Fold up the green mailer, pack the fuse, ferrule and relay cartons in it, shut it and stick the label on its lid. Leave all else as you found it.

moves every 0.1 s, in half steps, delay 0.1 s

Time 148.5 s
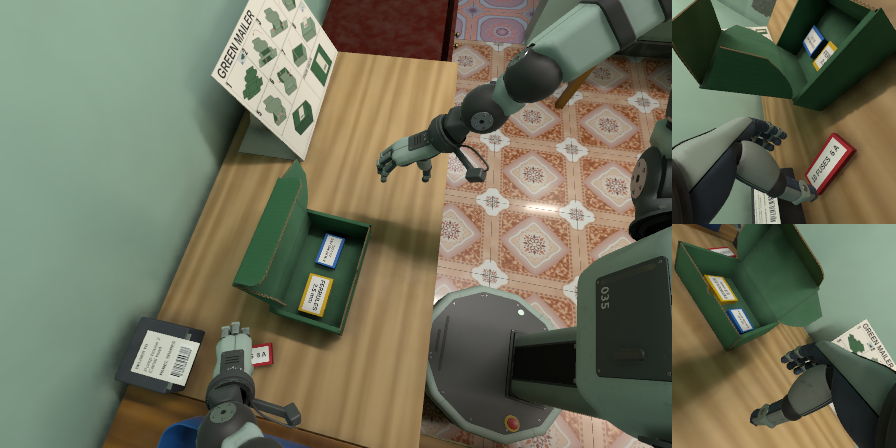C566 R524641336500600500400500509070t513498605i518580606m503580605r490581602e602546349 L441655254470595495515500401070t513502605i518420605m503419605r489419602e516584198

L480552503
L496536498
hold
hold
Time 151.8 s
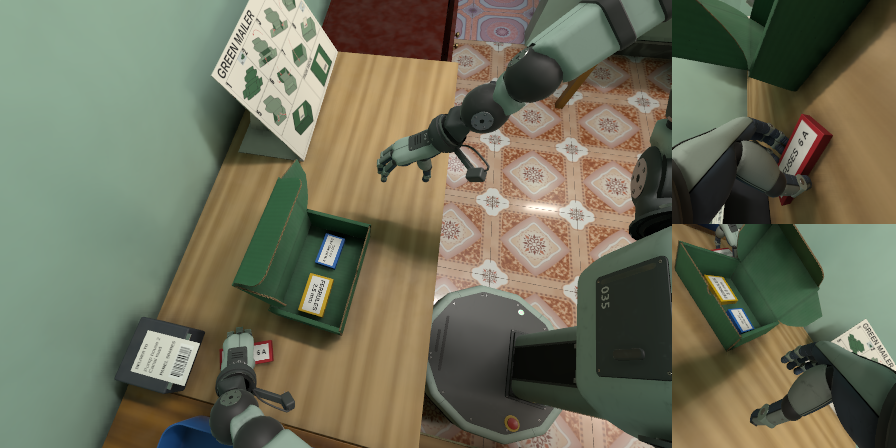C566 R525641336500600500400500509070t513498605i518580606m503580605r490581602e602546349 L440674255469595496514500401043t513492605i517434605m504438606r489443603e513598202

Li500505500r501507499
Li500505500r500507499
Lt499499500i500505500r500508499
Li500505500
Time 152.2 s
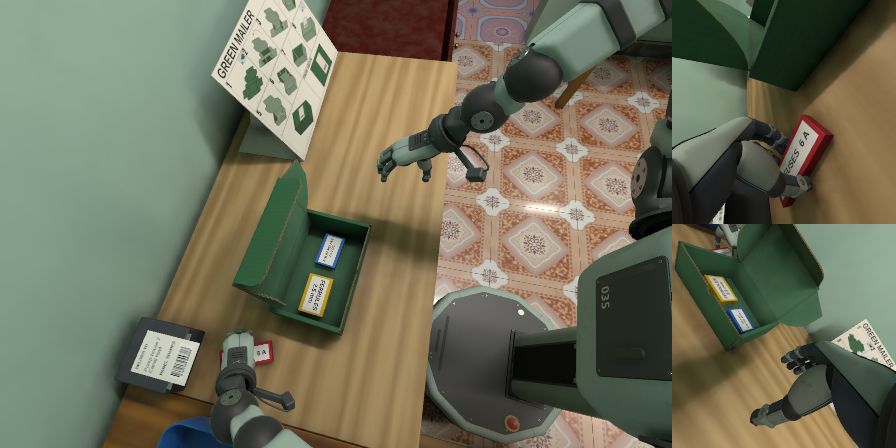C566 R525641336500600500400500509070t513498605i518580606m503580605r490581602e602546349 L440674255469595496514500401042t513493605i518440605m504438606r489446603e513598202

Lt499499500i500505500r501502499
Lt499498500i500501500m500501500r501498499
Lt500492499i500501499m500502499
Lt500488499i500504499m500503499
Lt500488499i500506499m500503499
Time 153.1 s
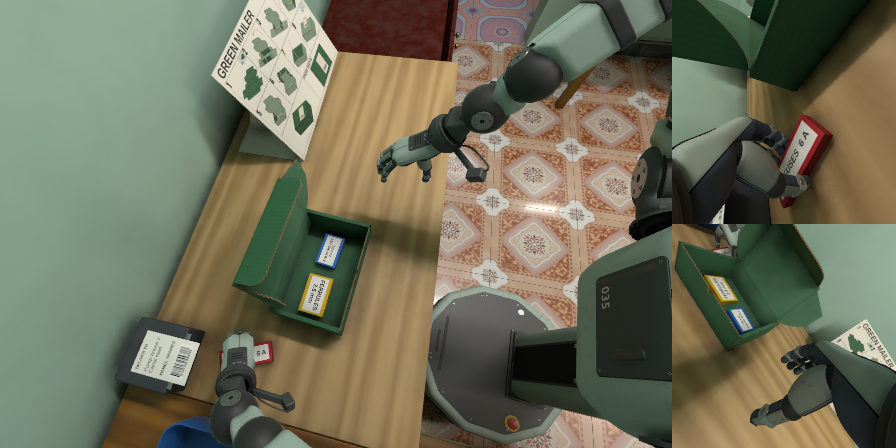C566 R525641336500600500400500509070t513498605i518580606m503580605r490581602e602546349 L440674255469595496514500401038t513492605i518441605m504441605r489446602e513598202

hold
L503488498
L503460498e502484493
L502428499t500490499m500501499r500501500e507464489
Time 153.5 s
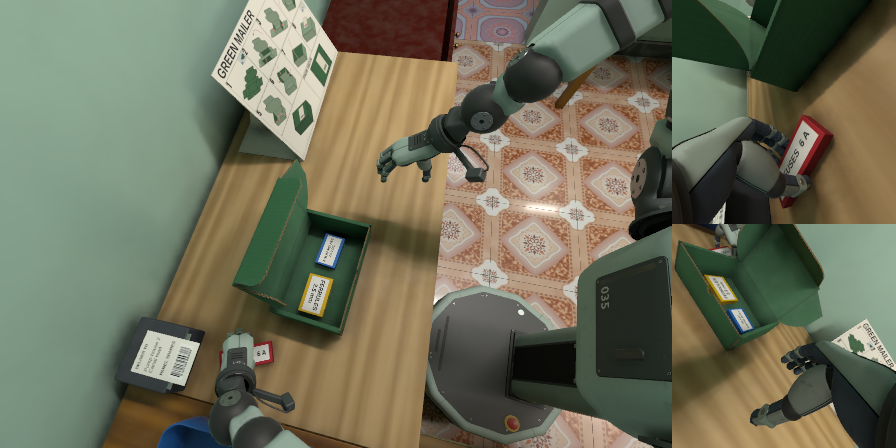C566 R524641336500600500400500509070t513498605i518580606m503580605r490581602e602546349 L440671254469595496514500401038t513492604i518441606m504441605r489446602e513596201

L504410499t500492499i500506498
L511410489500494500500t500491499i500507498
L524422469500486500500t500489499m500502499
L536442446500476500500t501488499i499508498
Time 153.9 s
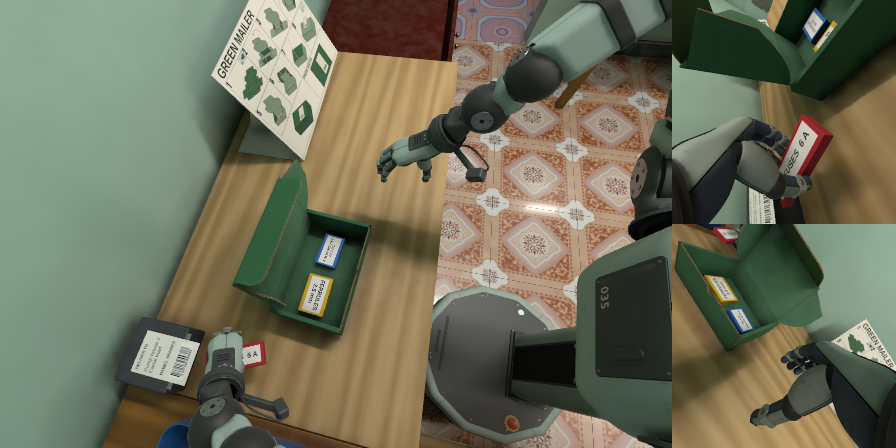C566 R524641337500600500400500509070t513498605i518580606m503580605r490581602e602546349 L442653251469595494519500402038t513492604i518442605m504441605r489446602e517583195

L547466427500468500500
L556484425500464500500
L560492434500464500500
L563494458500464500500e533484446
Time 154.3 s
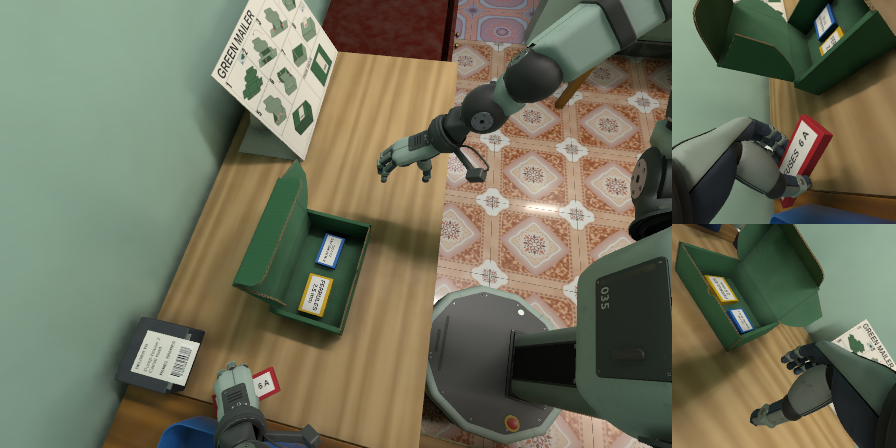C566 R524641336500600500400500509070t513498605i518580606m503580605r490581602e602546349 L454649235472595486546501411038t513492604i517442605m504441605r489446602e526575178

L568496487499462498500e523486471
L573500519497462500500
L577502546498464501500
L572502565500464500500
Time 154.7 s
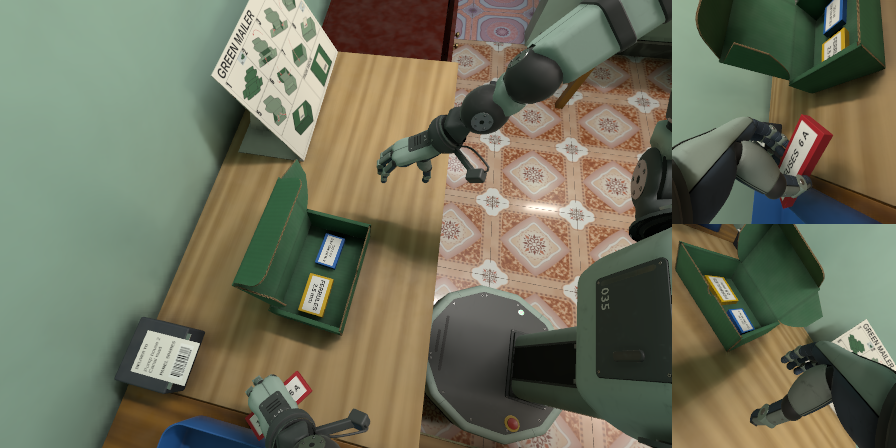C566 R524641336500600500400500509070t513498605i518580606m503580605r490581602e602546349 L468649238476595480566500425038t514492604i517442605m504441605r489446602e529570177

L564502577500462500500
L554502587499462498500
L543500596500464500500
L534500598500464500500e495496645
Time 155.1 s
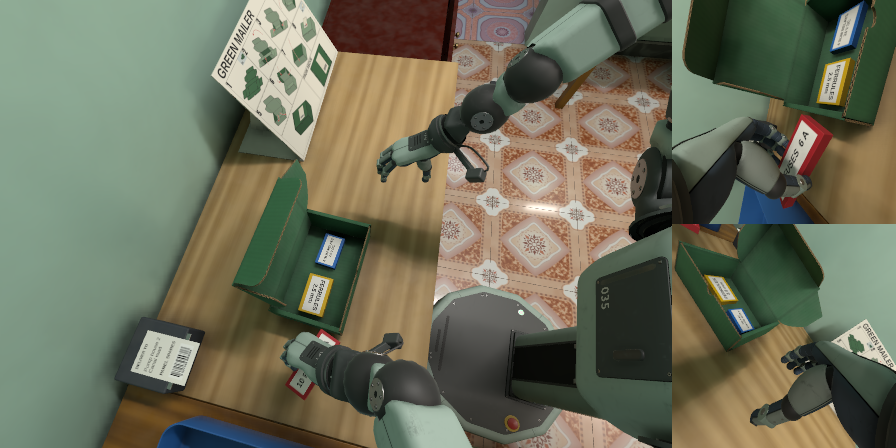C566 R524641336500600500400500509070t513498605i518580606m503580605r490581602e602546349 L480650256483595474584500445038t514492604i517442605m504441605r489446602e526563203

L531500598500464500500e502510641
L523502599500468500500
L504502599501474502500
L485504591501484502500
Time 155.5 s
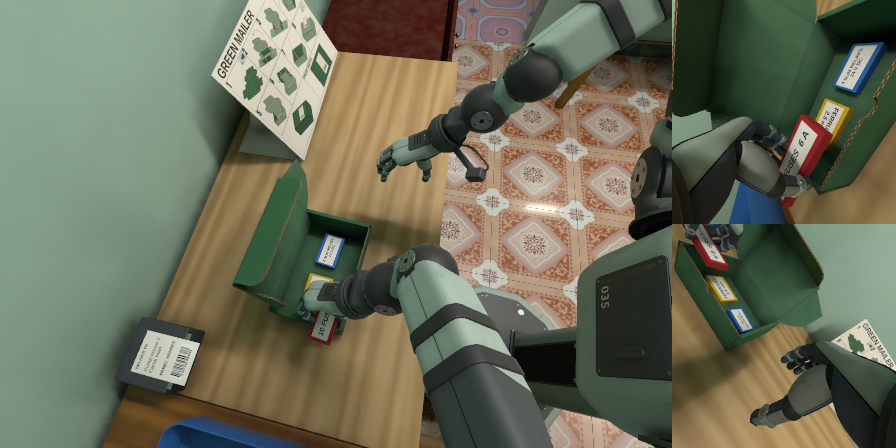C566 R525641337500600500400500509070t513498605i518580606m503580605r490581602e602546349 L484651278490595470594500467038t514492604i517442605m504441605r489446602e529567232

L471504576
L473502550500498500500
L485500520
hold
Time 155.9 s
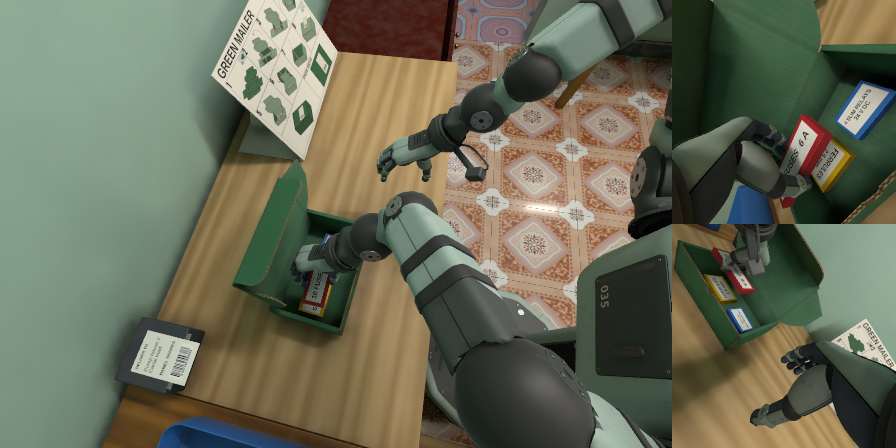C566 R524641337500600500400500509070t513498605i518580606m503580605r490581602e602546349 L479652290491595470595500470038t514492604i517442605m504441605r489446602e531573243

hold
hold
hold
hold
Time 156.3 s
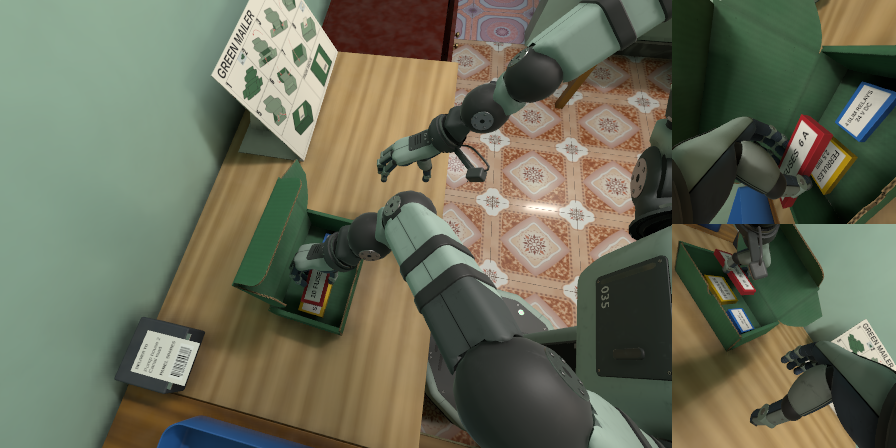C566 R525641337500600500400500509070t513498605i518580606m503580605r490581602e602546349 L479652289490595470595500470038t514492604i517442605m504441605r489446602e531573243

L499500496
hold
hold
hold
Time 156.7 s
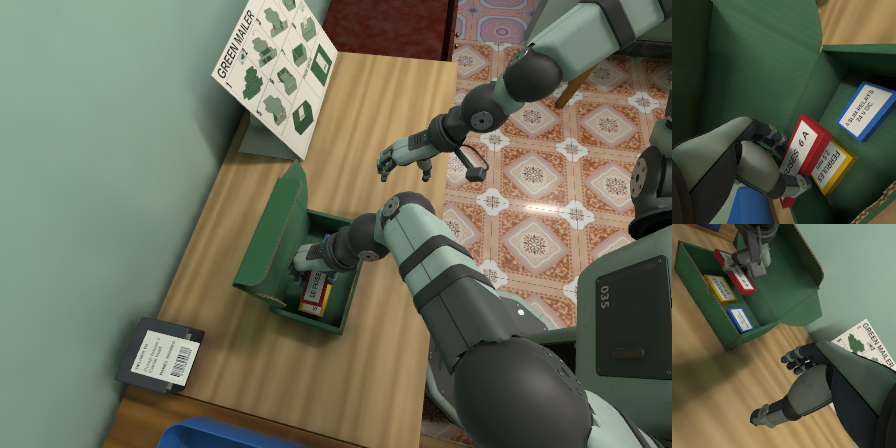C566 R525641337500600500400500509070t513498605i518580606m503580605r490581602e602546349 L479652289490595470595500470038t514492604i517442605m504441605r489446602e531573243

R485502504487500503500 L490522497
R467506510472500507500 L482548499
R455508518465500507500 L484566500
R456508519463500509500 L493568501
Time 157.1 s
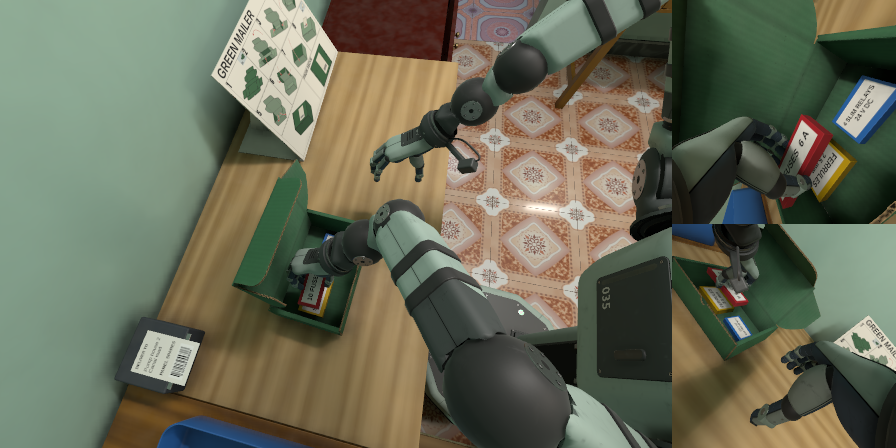C566 R518642338496599484400498510070t513498605i518580606m503580605r490581602e602553358 L476661289491595470595500470038t514492604i517442605m504441605r489446602e529579245

R460508517465500510500 L500556497
R460508514466500509500 L502540496
R460508514466500509500 L502530496
R458508515466502509500 L502526496
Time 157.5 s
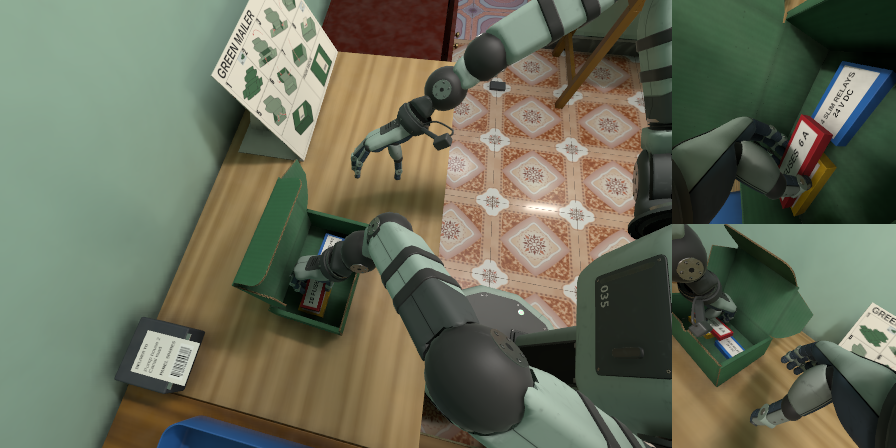C566 R509644342490591459401494511070t513498605i518580606m503580605r490581602e599565368 L475670289490595470595501470038t513492604i517442605m504442604r489446601e528585247

R457510516465502510500 L505524496t500487500m500502500r500498501
R452512517463502509500 Li500506499m500501500r501499501
R446512519465504507500
R441510522467508510500
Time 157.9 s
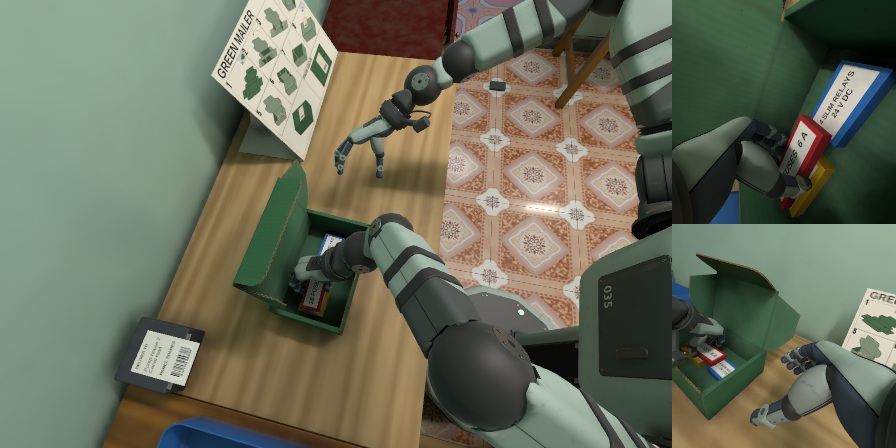C566 R499646345484576437401491514070t513498605i518580606m503580605r490581602e594578373 L475670290489595470595501470038t513493604i517442605m504442604r489446601e528586247

R433508525470514511500
R426506528473520511500
R420504528475524510500
R417504527476526509500
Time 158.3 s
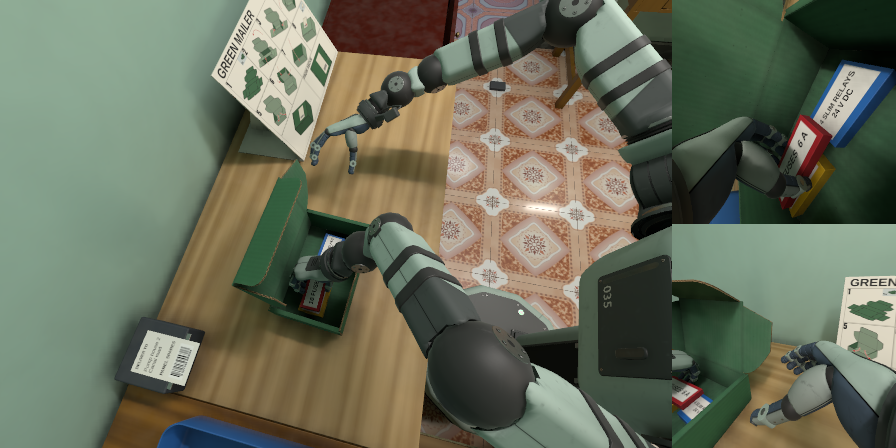C566 R481647352467558425406488532070t513498605i518580606m503580605r490581602e584591373 L475670289489595470596501470038t513493605i517442605m504442604r489446601e528586248

R414504527477526510500
R415504524477526510500
R421504506481524508500
R429502485485520507500 L505524496
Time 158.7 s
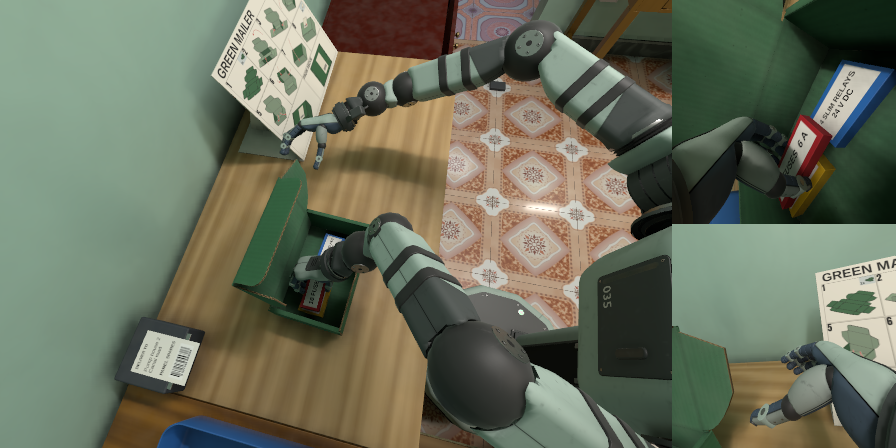C566 R464648355451543424414488549070t513498605i518580606m503581605r490581602e574603368 L475670290489595470596501470038t513493605i517443605m504442604r489446601e528586248

R451500457491512505500
R474500441
R489498457
hold
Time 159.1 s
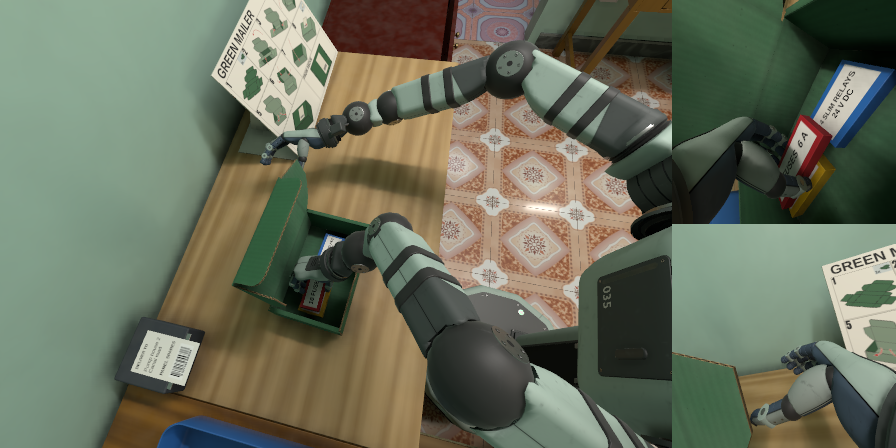C566 R458648347448540425416489553070t513498605i518580606m503581605r490581602e568604364 L475670289489595470596501470038t513493605i517443605m504442604r489446601e528586248

R499500498
hold
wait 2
R496500498
R493502495
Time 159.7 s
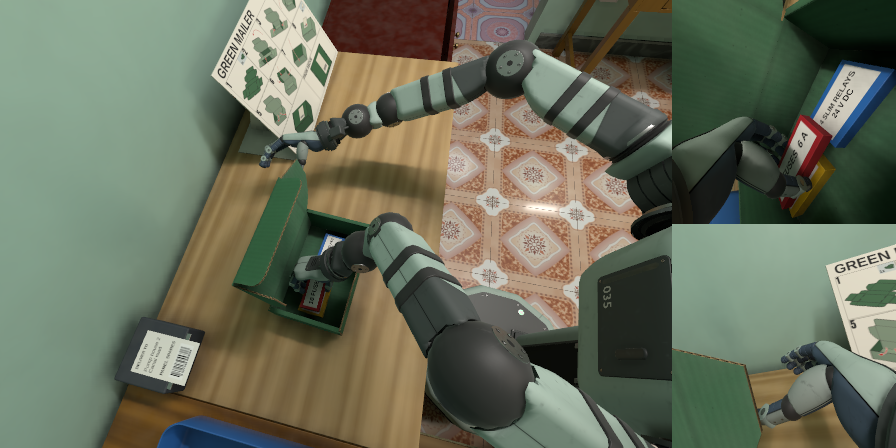C566 R458648347447541425416488553070t513498605i518580606m503581605r490581602e568604364 L475670290489595470596501470038t513493605i517443605m504442604r489446601e528586248

hold
R498500497
hold
hold
R523500490500498500500t500501500i500499500m500498500r500498500
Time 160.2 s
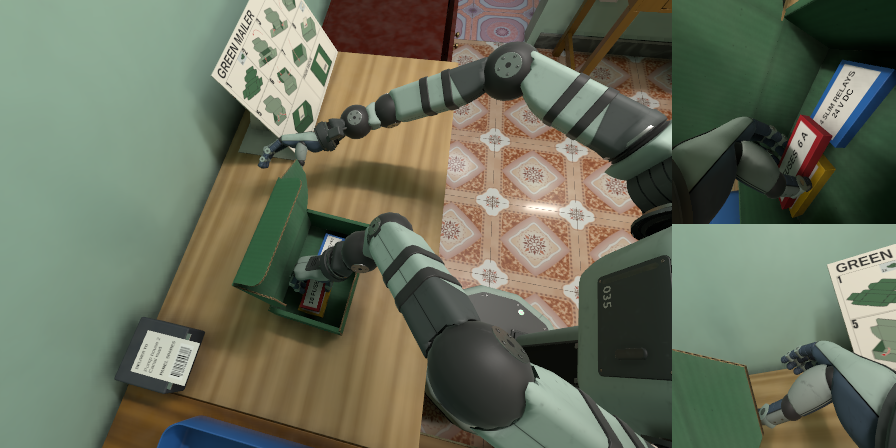C566 R458648346447541425416488553070t513498605i518580606m503581605r490581602e568604364 L475670290489595470596501470038t513493605i517443605m504442604r489446601e528586248

R545502480499496498500t500504500i500496500m500495500r500495500
R551502477499492496500
R545502472499488496500t500503500i500496500m500495500r500495500
R536504469498486494500t500503500i500496500m500495500r500495500e521492514
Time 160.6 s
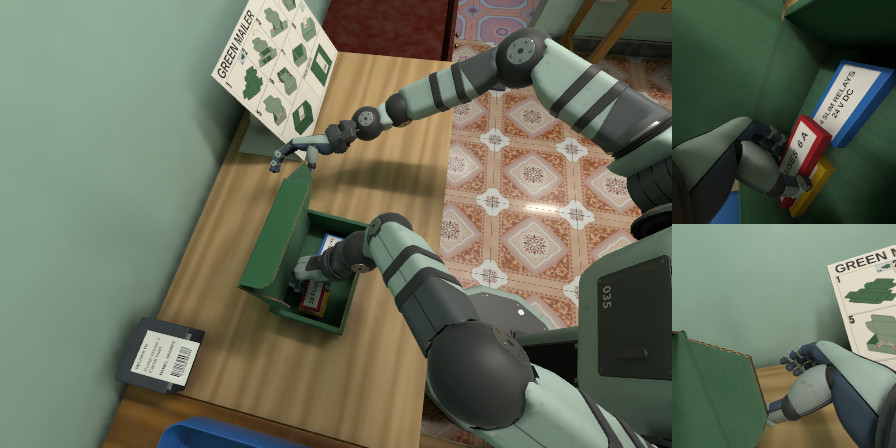C566 R468648342452541422413490549060t513504605i518576606m504576605r490576602e574600368 L475670290489595470596501470038t512493605i517443605m504442604r489446601e528586248

R530504464498484491500i500496500m500495500r500495500e512494508
R523504461498482491500t500501499i500496500m500495500r499495500
R516504456498482491500t500501500i500496500m500495500r499495500
R505504455498482491500t501502500i500496500m500495500r500495500
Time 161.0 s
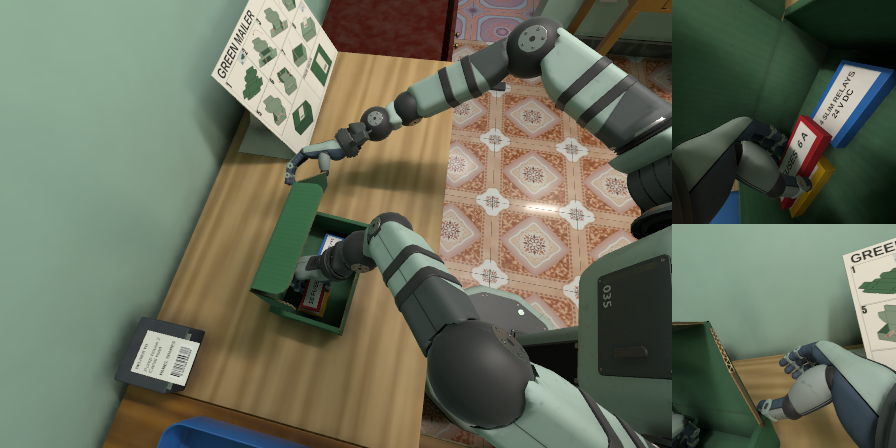C566 R473649336463542417408495539047t512511605i518572606m504570605r489571602e576598369 L475670290489595470596501470038t512493605i517443605m504442604r489446601e528586248

R495502455498482494500t501503500i500496500m500495500r500495500
R487502462499488496500t501503500i500496500m500495500r500495500
R485502468t500503500i500495500m500495500r500495500
R486502473t500503500i500495500m500495500r500495500
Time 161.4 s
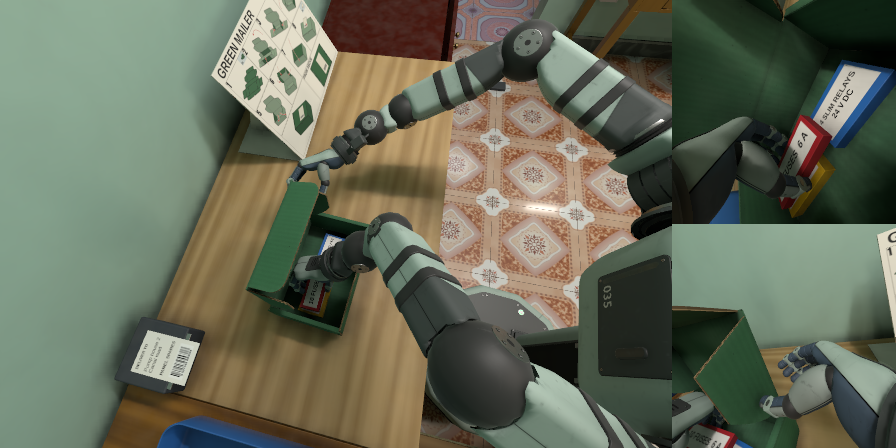C566 R472649328473542413404500530037t512515604i518566606m504563605r489564602e572598367 L475670290489595470596501470038t512493605i517443605m504442604r489446601e528586248

R486502476t500504500i500495500m500495500r500495500
R483502478t501504500i500494500m500495500r500495500
R482502481t501501500i500494500m500495500r500495500
R485502484t501498500i500494500m500495500r500495500
